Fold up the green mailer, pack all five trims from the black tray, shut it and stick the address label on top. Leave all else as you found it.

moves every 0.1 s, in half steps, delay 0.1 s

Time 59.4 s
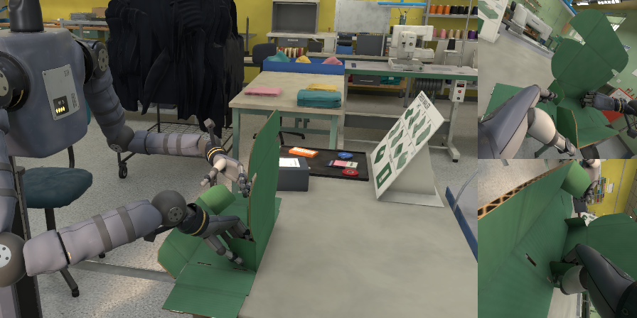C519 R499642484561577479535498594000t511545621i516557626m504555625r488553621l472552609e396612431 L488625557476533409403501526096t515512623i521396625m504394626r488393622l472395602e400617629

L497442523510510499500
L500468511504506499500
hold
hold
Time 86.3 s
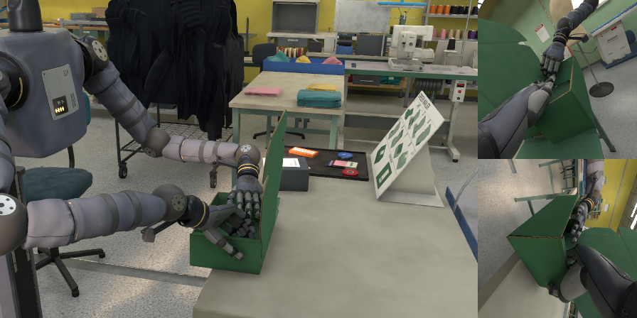C519 R501634483570570487519499598033t516525624i521576626m504570626r487567621l473569610e408584411 L500644533491589455490545589026t551395574i526359601m504347602r482355598l461379587e433614607

R507500487t500506499i500490498m500494499r500497500l500497500
R507500487t500506499i500491498r500498500l500497500
Rt500507499i499490498m500494499r500498500 Ll499499499
Rt500507498m500494498r500498500l500498500 Ll499498498
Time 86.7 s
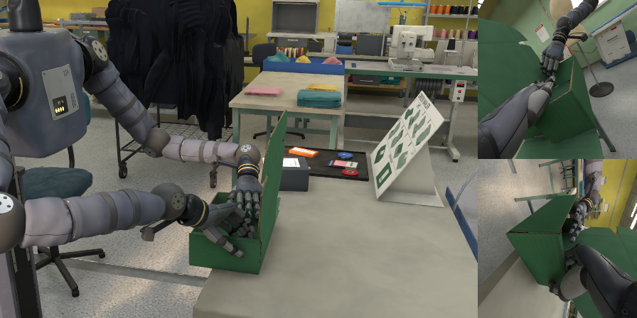C519 R500633481570570487519499598024t516530623i521571625m504566625r487564621l473565610e408583410 L500644533491589455490545589027t551395574i526359601m504347602r482355598l461378586e433614607

R506506492t500508498i499491498m500493498r500498500l500498500
Rt500509498i500491499m500493498r500498500
Rt501509498m500492498 Ll500501501
Rt501511497i500490498r500498500l500498500 Lt500500501l500502502
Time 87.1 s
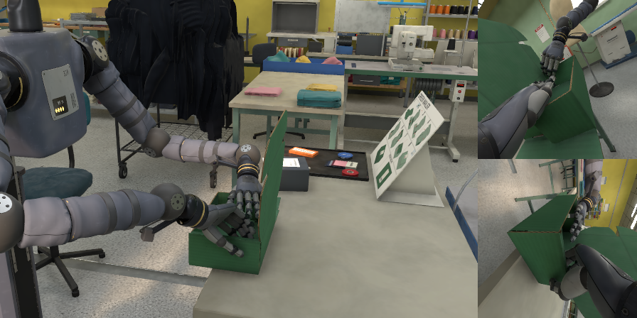C519 R500633481570570487519499598019t516532623i521568625m504565625r487562622l473563610e408583410 L500644533492589455490545589027t551395574i526359601m504347602r482355598l460376584e433614607

Rt501513496i500489497m500490497r500497500l500497500
R506504494t501515495i500488497 Lt499500501l500499499
Rt501516495i500488497r501497499
Rt501518494i499487497m501490496r501497499 Ll500499498
Rt501519493 Lt498500500l500499499
Rt502520493i499486496m501489496r500497499 Lt500501500
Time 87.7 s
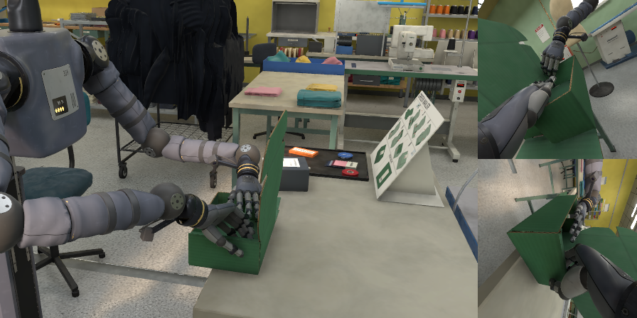C519 R500633481570570487519499598018t516532623i521567626m504563626r488560622l473560610e408583410 L499644533492589455490545589026t551395574i526359601m504347602r482355598l460376584e433614607

Rt502521492 Ll500501500
R509504494 Lt501500500l500500499
Rt502523491i500485495 Lt503501501
Ll500501500
